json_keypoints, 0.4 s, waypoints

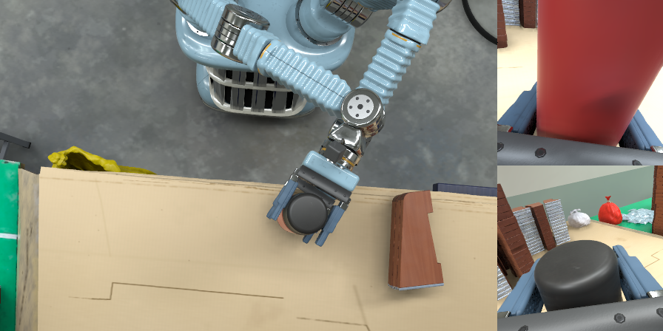R 636 86 235, 90 -42 -6, -42 -91 0, 77. L 636 85 54, 87 -48 -14, -49 -87 0, 78. Camera 632 -3 1139, -10 -1 -99, -9 100 0
{"right": {"points": [527.4, 136.7, 242.6, 656.4, 129.6, 235.0, 615.3, 42.1, 234.6]}, "left": {"points": [531.9, 142.4, 70.4, 612.0, 41.8, 54.2, 659.6, 127.2, 54.2]}}

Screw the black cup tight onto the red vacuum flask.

{"right": {"points": [526.3, 133.7, 243.1, 658.6, 140.1, 234.2, 614.8, 35.2, 234.4]}, "left": {"points": [532.0, 142.1, 71.3, 614.6, 46.0, 54.5, 657.2, 122.7, 54.4]}}
